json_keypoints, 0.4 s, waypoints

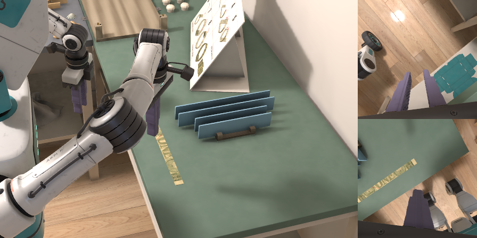R 427 85 981, -1 -1 -100, -61 -79 1, 0. L 266 455 793, -2 6 -100, 45 89 4, 28. Camera 221 -1030 1970, 18 74 -64, 98 -22 3
{"right": {"points": [428.4, 86.2, 1101.4, 433.4, 93.4, 981.3, 421.3, 77.6, 981.5]}, "left": {"points": [267.8, 448.5, 913.1, 276.7, 476.6, 794.3, 254.8, 433.7, 792.3]}}

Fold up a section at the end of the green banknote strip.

{"right": {"points": [461.7, 96.4, 1050.2, 469.5, 103.3, 930.2, 454.5, 89.7, 930.1]}, "left": {"points": [215.0, 490.1, 858.6, 274.8, 499.4, 752.3, 238.7, 469.9, 740.3]}}
